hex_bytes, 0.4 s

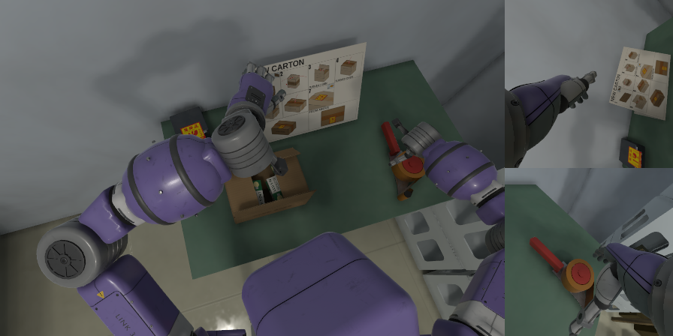R 521 839 355, -3 100 -8, 93 6 37, 96, tips 15 -28 114, 21 121 114, 4 121 116, -13 123 111. L -13 499 331, -31 86 41, -44 25 -86, 0, tips 65 -95 80, 23 -80 105, 5 -84 111, -14 -79 105. Base. Camera 987, 0 94 35, 100 0 0

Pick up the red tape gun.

7CDAE98E77878C7B6B0008008008008008008008008008008008008008095925EE7E66E3680FFF800800800800800800800800800800800800800800800
